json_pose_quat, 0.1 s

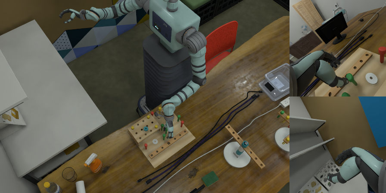R 525 -428 579, 97 -4 -23, -1 -99 15, 42, tips 13 12 104, 18 67 105, 3 67 105. L 365 441 133, 25 -4 -97, -20 -98 -1, 42, tips 13 -11 104, 18 -67 105, 3 -66 105. Base. Camera 849 931 1809, -28 -41 -87, -80 60 -3
{"right": {"position": [0.525, -0.428, 0.579], "rotation": [0.061, 0.781, 0.045, 0.619], "gripper": 0.042, "thumb": [0.013, 0.012, 0.104], "index": [0.018, 0.067, 0.105], "middle": [0.003, 0.067, 0.105]}, "left": {"position": [0.365, 0.441, 0.133], "rotation": [0.008, 0.987, -0.099, 0.130], "gripper": 0.042, "thumb": [0.013, -0.011, 0.104], "index": [0.018, -0.067, 0.105], "middle": [0.003, -0.066, 0.105]}, "base": [0.000, 0.000, 0.000]}

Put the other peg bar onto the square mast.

{"right": {"rotation": [0.062, 0.781, 0.046, 0.620], "index": [0.017, 0.066, 0.105]}, "left": {"position": [0.343, 0.469, 0.113], "rotation": [0.001, 0.989, -0.017, 0.146], "thumb": [0.012, -0.011, 0.104], "middle": [0.003, -0.067, 0.105]}}
